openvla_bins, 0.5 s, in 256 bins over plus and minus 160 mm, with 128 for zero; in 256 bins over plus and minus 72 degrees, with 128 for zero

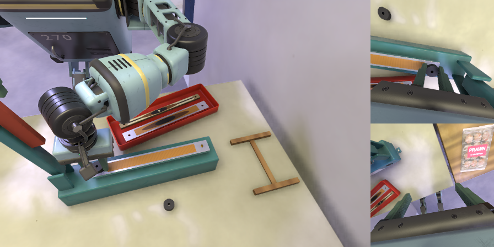R -474 -71 525, -4 61 79, -100 4 -8, 110. L -217 107 579, -4 61 79, -98 15 -16, 28. Base. Camera 636, 4 -61 -79

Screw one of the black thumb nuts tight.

128 128 128 128 128 128 255 128 128 128 124 193 212 0 128 128 128
